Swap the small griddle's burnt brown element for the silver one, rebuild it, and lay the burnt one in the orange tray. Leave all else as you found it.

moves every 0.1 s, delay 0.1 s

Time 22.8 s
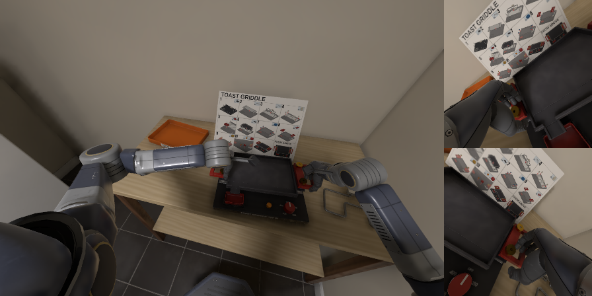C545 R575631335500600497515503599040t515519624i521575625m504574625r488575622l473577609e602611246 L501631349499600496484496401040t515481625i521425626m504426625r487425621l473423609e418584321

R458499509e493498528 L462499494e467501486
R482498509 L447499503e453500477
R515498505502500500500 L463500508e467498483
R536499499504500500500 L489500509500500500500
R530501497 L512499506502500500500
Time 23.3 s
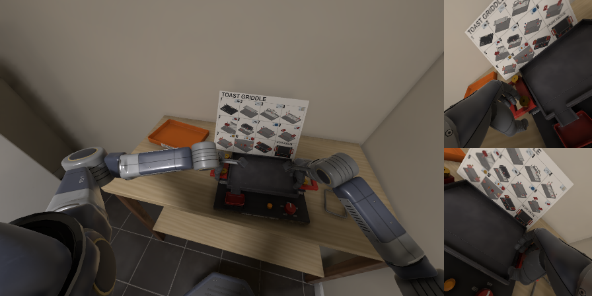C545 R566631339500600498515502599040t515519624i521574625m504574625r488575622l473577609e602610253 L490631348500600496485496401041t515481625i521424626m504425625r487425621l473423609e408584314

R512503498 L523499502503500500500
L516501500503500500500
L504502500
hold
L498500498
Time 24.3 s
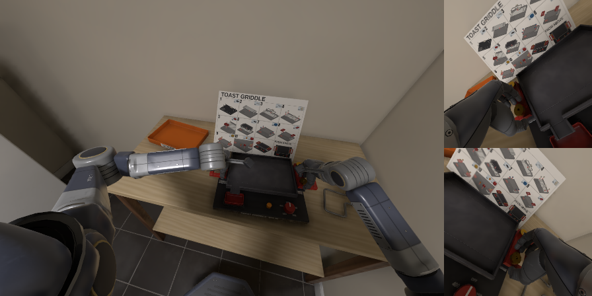C545 R572632339500600500515500599039t515520624i521574625m504574625r488574622l473576609e602611248 L495632350500600500485500401039t515480625i521426626m504426625r487426621l473424609e411585317

Rt500505500i500495500m500496500r500495500l500494500 Lt500496499i500502499m500501499r500507500l500507500
Rt501503499i500499499r500497500l500496500 Lt501493498i500503499m500501499r500505500l500506500
Rt501509497i500497498m500500499 Lt501488496i500506498m500503498
R500498499t501513496i500494498m500498499 L500498499t501487496i500508498
R500492500 L500492499t500493498i500505499
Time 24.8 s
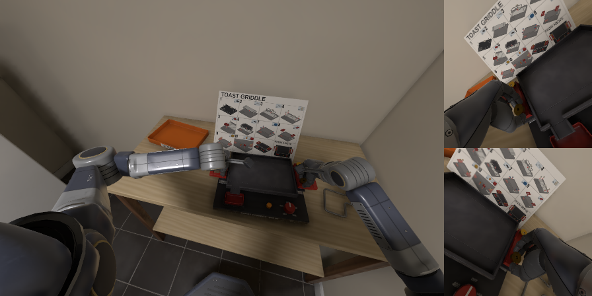C545 R572632339500600500515500599021t515529624i521565625m504565625r487563622l472564609e602611248 L495632350500600500485500401019t515469624i521436625m504434625r487439622l472437609e412585317

R500485500i499493498m500497499r500498500l500498500 L500485500
R499480499 L499481499e501488504
R498479495m500496499 L498479495t500493498i499505499r500501500
R496482479e505496494 L497482479
R493488463e503503480 L494488463
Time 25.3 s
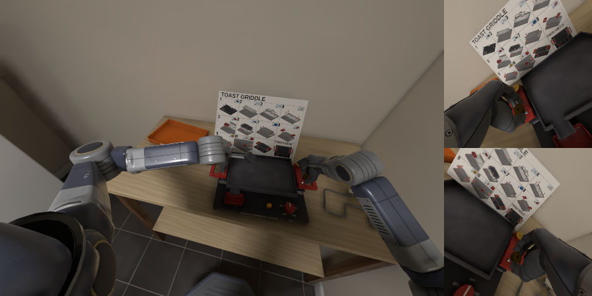C545 R572625338500600500515500599020t515530623i521565625m504565625r487561622l472562609e604608251 L495624349500600500484500401019t515469624i521436625m504434625r487440622l473438609e412581318

R492497454e497512470 L492497454
R493508453e491518462 L493508454t500490497i500506498m501504499l500501500
R494525464e483522457 L495525464t501489497i500507498m501505499
R496539477e476523458 L496539477t500490498i500506498
R497542490e476518465 L498543489t500493499i500505499m500504499
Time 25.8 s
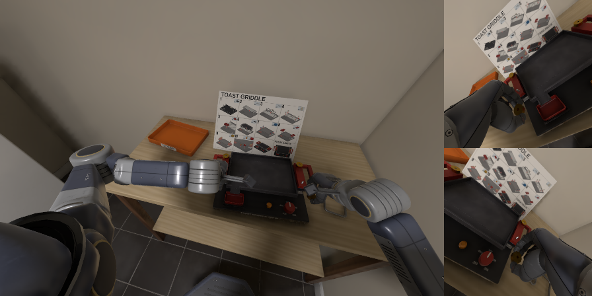C545 R569629316500600501515499599020t515530623i521565625m504565625r488560622l472562609e597618228 L492629328500600501485501401018t515469624i521436625m504434625r487440621l472439609e410587317

R498539497e481512475 L499539497
R499530499e488506484 L499530499t501491498
R500520499 L500520499t501489497
R500510499 L500509499t501491497
L499503499t500492498
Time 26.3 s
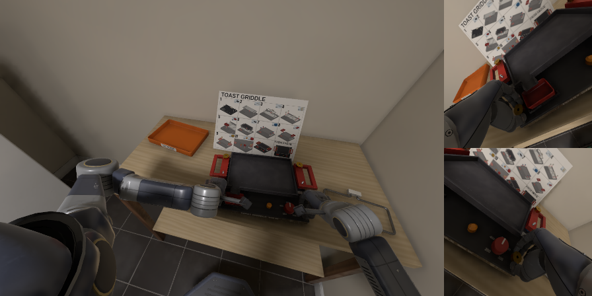C545 R568646315500600500515500599020t515530623i521565625m504565625r488560622l472562609e591621220 L491645326500600500484500401019t515469624i522437625m504435625r487440621l472439609e410592313

hold
hold
hold
hold
Rt501505499i500496499m500498499 Lt500496499i500502499m500502499
Rt500499500i500499500m500499500 L500499499t501500500i500501500m500501500
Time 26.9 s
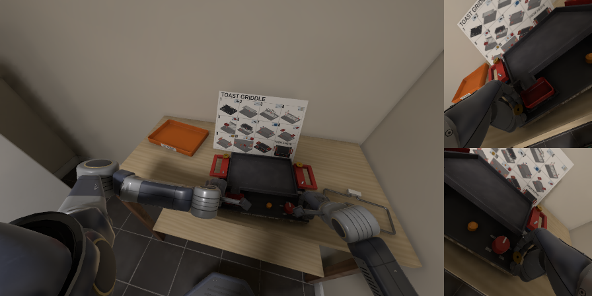C545 R568646315500600500515500599020t515530623i521565625m504564625r488560622l472562609e591621219 L491646326500600500485500401019t515469624i522437625m504435625r487440621l472439609e409592313

R500499499t500499500i500502500m500502500r500502500l500502500 Lt500502500i500498500m500498500r500498500l500498500
Rt500498500i500503500m500503500r500503500l500503500 Lt500503500i500497500m500497500r500497500l500497500
Rt500497500i500504500m500505500r500505500l500505500 Lt500503500i500496500m500495500r500495500l500495500
Rt500493500i500507500m500508500r500511500l500510500 Lt500508500i500492500m500492500r500488500l500490500
Rt500493500r500512500l500511500 Lt500508500i500492500m500494500r500488500l500489500
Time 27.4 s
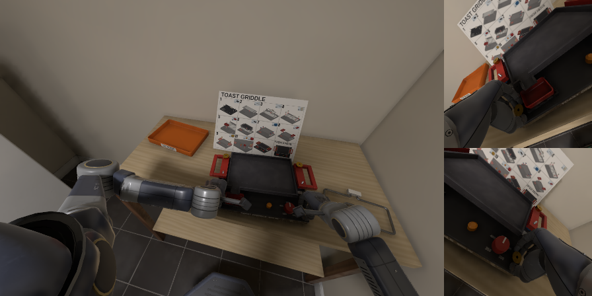C545 R568646315500600500515500599025t514527624i521568625m504567625r487563622l472565609e591621219 L491646326500600500484500401025t515473624i522434625m504432625r487438621l473436609e409592313

Rl500509500 Ll500490500
Li499497500r500496500
hold
Rt501499501
Ri500501501
hold
R499499499 L499499499
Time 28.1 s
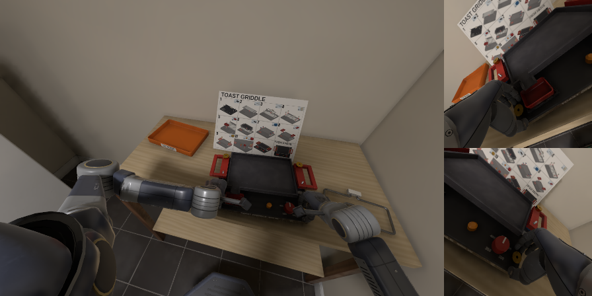C545 R568646315500600500515500599040t515519624i521575626m504574625r487575622l472577610e591621219 L491646326500600500484500401040t515480624i521426625m504426625r487425622l472424610e409592313

R499491499 L499491499
R500479499 L500479500e502491506
R501467502 L502466503e504485510
R503457509 L504456509e507482511
R507458521 L509457521e510481512
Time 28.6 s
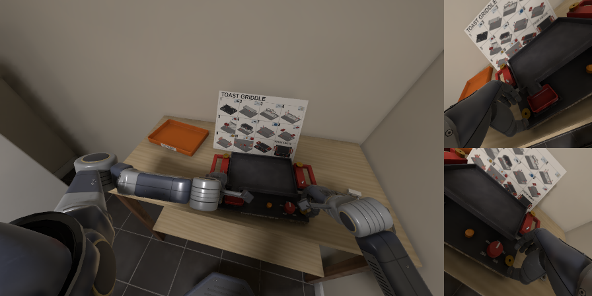C545 R569633317500600500515500599040t515520625i521575626m504574625r487575622l472577610e597618229 L492632328500600500485500401040t515481624i521426625m504426625r487425622l472424610e411587317

R511467534499500500500 L514467534499500500500e513482512
R513479544 L518480543498500500500e515486511
R515490550499500500500 L520491548e518490510
R516496551 L521498549499500500500e520493510
R516498550500500500500 L521499549e523493510
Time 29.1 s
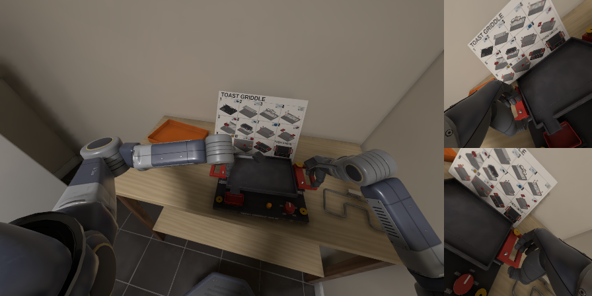C545 R576623340500600497515503599040t515520625i521575626m504574625r487575622l472577610e605605253 L502623351499600497485497401040t515481624i521426625m504426625r487425622l472423610e419579323

R515504545500500500500 L519504545e522497508
R513513538 L515513538500500500500e520502505
R509520525 L509520525
R504523510 L503523510
R501519500 L500518501
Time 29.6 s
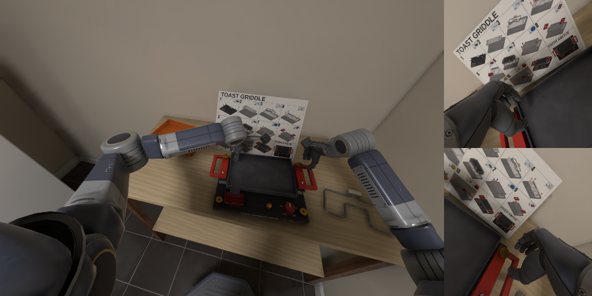C546 R581628358499600497515503599040t515520625i521575626m504574625r487575622l472577610e603601263 L509629368499600496485495401040t515481624i521426625m504426625r487425622l472423610e428579325

R500509497 L499508498
hold
hold
hold
hold
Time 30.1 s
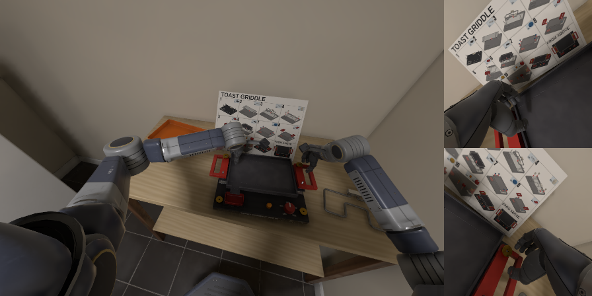C545 R582632358500600497515503599040t515520625i521575626m504574625r487575622l472577610e602604262 L509632368499600496485496401040t515481624i521426625m504426625r487425622l472423610e428582324

R499499499 L499500499
L498500499
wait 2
R499499499
hold
R498499498 L498499498
R491499493 L491499493
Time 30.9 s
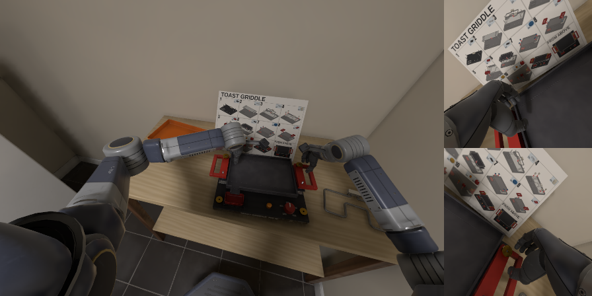C545 R582632358500600497515503599040t515520625i521575626m504574625r487575622l472577610e602604262 L509632368499600496485496401040t515481624i521426625m504426625r487425622l472423610e428582324

R481499489 L481499489
R464499495e494501511 L464499495e468501489
R451500504499500500500e489497523 L451500504e460499485
R460500509i501493499 L460501509r499506499e473499489
R485499509i500498499 L485500509m500505499r500501500e497499499
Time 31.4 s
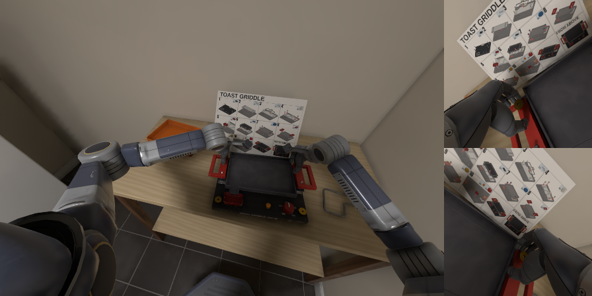C546 R566632357500600497515503599041t515520625i521575626m504576625r487578622l472577610e598605265 L493632368499600497484497401043t515481624i522421626m504424626r487425622l472423610e414583319

R529498503r500497499 L529499503i500504500m500501500e530498513
R559499495r500499500 L560499495i500501500e552497520
R542501488 L542499488
R501501486 L501499487
R462498494 L462499495
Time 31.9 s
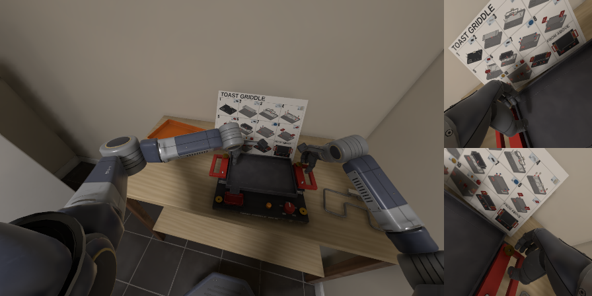C545 R579632356499600497515503599040t515519625i521574625m504574625r487575622l472577610e600604262 L506632367498600496484496401040t515481624i521426625m504426626r487425622l472423610e424582324

R446497504 L446499504e459501484
R456498510 L458500510r499506499e472498489
R485499510 L486500510r500502500e496498499
R531499502 L531499502e530498513
R560500494 L560499493e551498519
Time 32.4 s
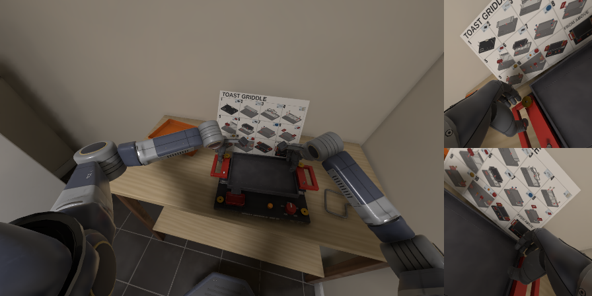C545 R571632359501600497515503599040t515519625i521574625m504574625r487575622l472577610e601604267 L498632370500600496485496401040t515481624i521426625m504425626r487426622l472423610e420582321

R541501488 L541499487r500499500e532499511
R500500487 L501499487
R462498495 L462499496
R446497505e488498522 L446499505e458502484
R456499509 L458501510r499505499e471499488
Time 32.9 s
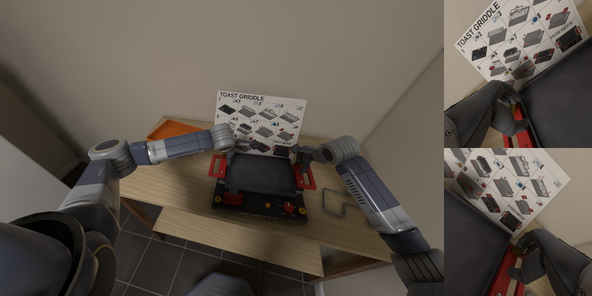C546 R568632357500600497516503599042t515519625i520575625m503578626r487577622l472577610e598605265 L495631367499600497484497401044t515481624i522422626m504422626r488424622l472423610e414583320

R486499509 L486501509m500504499r500502500
R531499502 L531499502
R559499494 L560499494e551497520
R541501488 L541499487
R500500487 L500499487
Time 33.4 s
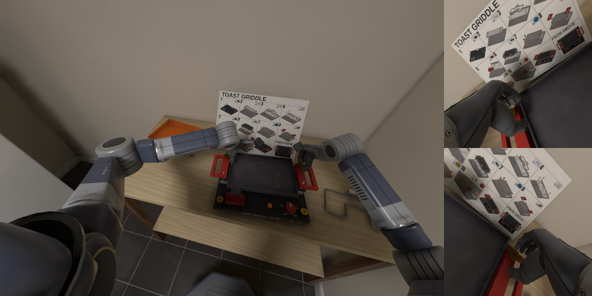C545 R580632357500600497515503599040t515519625i521574625m504574625r487575622l472577610e601604264 L507632368499600496484496401040t515481624i521426625m504426625r488425622l473423610e424582323

R462498495e493501509 L462499496
R446497505e488497522 L446499505
R457499509e489496523 L458501509r499505499
R486499509 L487501509
R531498503 L531499502
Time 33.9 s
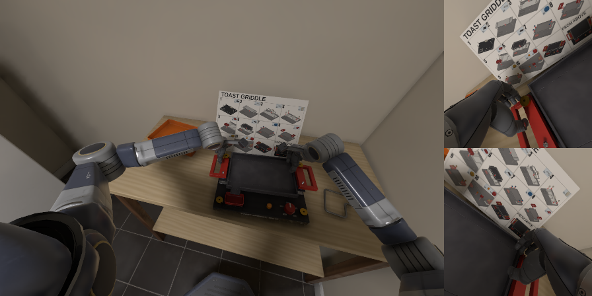C546 R565632358500600496515503599040t515519625i521574625m504575625r487576622l472577610e599604267 L492632369500600496485496401041t515481624i521425626m504425625r488425622l472423610e414582318

R559500494 L560499494e551495520
R541501487 L541499487e532497511
R500500487 L500498487e497500499
R462498495 L462499495e468503489
R446497505 L446499505e459503484
